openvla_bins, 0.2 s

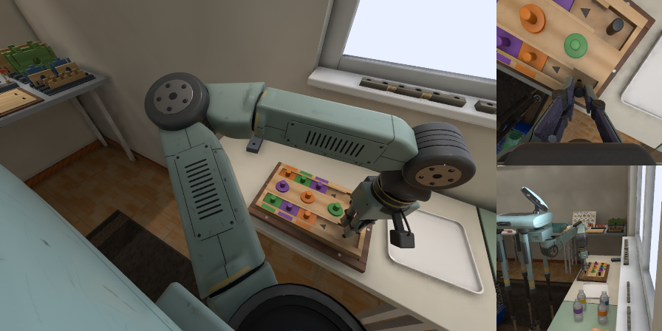R 245 139 457, -1 62 79, 100 0 1, 15. Base. Camera 515, 0 -68 -73

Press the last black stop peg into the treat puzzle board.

128 131 131 128 128 128 17 128 128 128
